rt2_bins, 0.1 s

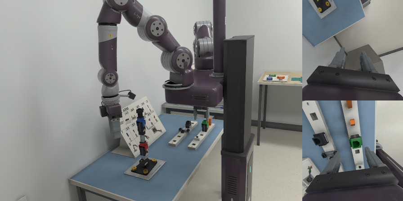R 187 -442 121, 0 1 -100, -100 1 0, 74. L 235 412 373, 0 -1 -100, -78 62 -1, 48. Base. Camera -364 1106 762, 50 -82 -29, -86 -50 -8

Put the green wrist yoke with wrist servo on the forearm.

0 125 124 120 128 128 128 54 128 128 128 128 128 128 124 128 128 128
